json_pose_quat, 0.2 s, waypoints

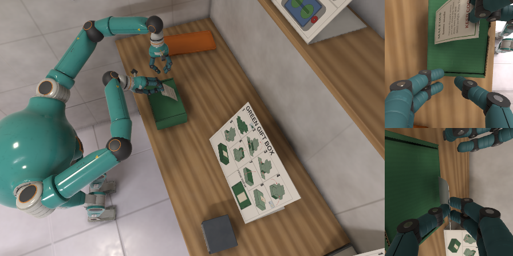R 549 233 1023, 81 15 -57, 56 10 82, 0, tips 0 -6 145, 12 7 146, -12 7 147. L 569 343 1024, 4 -19 -98, -98 -18 0, 15, tips 0 17 146, 12 -15 146, -12 -16 146. Base. Camera 570 -499 1979, 9 46 -88, 99 -14 3
{"right": {"position": [0.549, 0.233, 1.023], "rotation": [0.295, 0.568, 0.680, 0.357], "gripper": 0.000, "thumb": [0.000, -0.006, 0.145], "index": [0.012, 0.007, 0.146], "middle": [-0.012, 0.007, 0.147]}, "left": {"position": [0.569, 0.343, 1.024], "rotation": [0.061, 0.764, -0.638, 0.074], "gripper": 0.015, "thumb": [0.000, 0.017, 0.146], "index": [0.012, -0.015, 0.146], "middle": [-0.012, -0.016, 0.146]}, "base": [0.000, 0.000, 0.000]}

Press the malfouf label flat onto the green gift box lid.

{"right": {"position": [0.549, 0.234, 1.014], "rotation": [0.294, 0.568, 0.681, 0.357], "thumb": [0.000, 0.001, 0.142], "index": [0.012, -0.001, 0.143], "middle": [-0.012, -0.001, 0.142]}, "left": {"position": [0.575, 0.321, 1.021], "rotation": [0.061, 0.764, -0.638, 0.075], "gripper": 0.016}}
